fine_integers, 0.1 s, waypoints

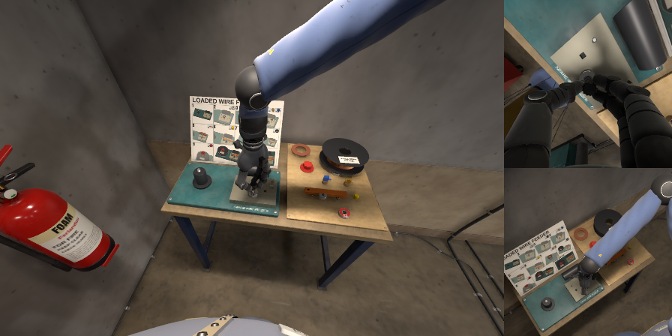R 567 72 95, -1 0 -100, 77 -64 0, 15, tips 0 -20 176, 15 17 178, -15 18 178. Camera 136 10 614, 70 11 -71, 15 -99 0
56711,7164,9469,-28450,-13305,151,1488,0,-1953,17625,1517,1737,17768,-1517,1832,17848

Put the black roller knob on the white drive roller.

56799,7282,8855,-28418,-13282,104,123,0,-671,17135,1517,925,17502,-1517,634,17431
